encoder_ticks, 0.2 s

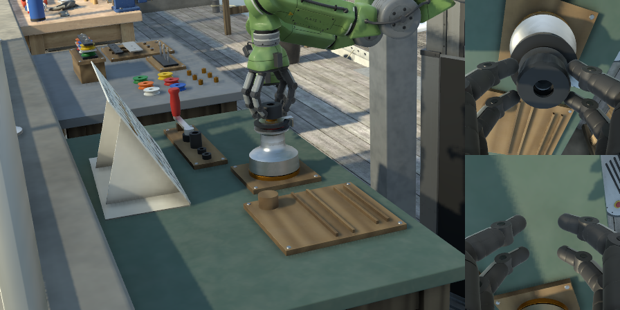R joints 11 -22 40 90 128 138 -27, 403 -261 78, 0 0 -100, -80 60 0, 30, tips 18 -23 146, 18 23 146, -18 23 146, -18 -22 146. L joints -30 29 25 55 126 140 150, 551 -70 174, 0 0 -100, -100 9 0, 46, tips 18 31 147, 18 -31 147, -18 -31 147, -18 31 147. Torso joints 809. Base. Camera 1636 1261 686, -55 -76 -34, -79 61 -7
2173,1803,2501,3068,3499,3616,1742,30,18,-23,146,18,23,146,-18,23,146,-18,-22,146,1712,2381,2335,2671,3480,3647,3756,46,18,31,147,18,-31,147,-18,-31,147,-18,31,147,809,0,0,2048

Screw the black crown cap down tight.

2173,1803,2501,3068,3499,3616,1742,30,18,-23,146,18,23,147,-18,23,146,-18,-23,146,1711,2381,2333,2674,3477,3650,3776,45,18,31,147,18,-31,147,-18,-32,147,-18,31,147,809,0,0,2048
